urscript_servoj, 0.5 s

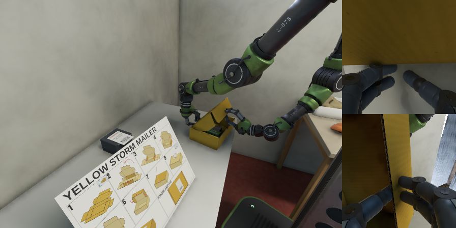R joints -59 -10 57 -112 -53 136, 410 -11 160, 87 15 48, -47 -8 88, 0, tips 0 -9 145, 12 7 146, -12 7 146. L joints -10 28 41 -6 -74 -86, 565 66 60, -14 -54 -83, 8 83 -55, 9, tips 0 14 146, 12 -11 146, -12 -13 146. Torso joints 811. Base. Camera 43 762 582, 64 -60 -48, -68 -73 0
servoj([-1.0293, -0.1673, 0.9875, -1.9491, -0.9213, 2.3761]) # right
rq_move(255) # right
set_thumb([0.000, -0.009, 0.145]) # right
set_index([0.012, 0.007, 0.146]) # right
set_middle([-0.012, 0.007, 0.146]) # right
servoj([-0.1799, 0.4908, 0.7243, -0.1133, -1.2948, -1.5040]) # left
rq_move(237) # left
set_thumb([0.000, 0.014, 0.146]) # left
set_index([0.012, -0.011, 0.146]) # left
set_middle([-0.012, -0.013, 0.146]) # left
set_torso([0.811])
set_base([0.000, 0.000, 0.0000])

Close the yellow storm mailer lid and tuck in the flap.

servoj([-1.0234, -0.1689, 0.9974, -1.9351, -0.9068, 2.3606]) # right
rq_move(242) # right
set_thumb([0.000, -0.014, 0.145]) # right
set_index([0.012, 0.011, 0.146]) # right
set_middle([-0.012, 0.011, 0.146]) # right
servoj([-0.1832, 0.4834, 0.7343, -0.1133, -1.2996, -1.5041]) # left
rq_move(228) # left
set_index([0.012, -0.019, 0.148]) # left
set_base([0.000, 0.000, -0.0002])
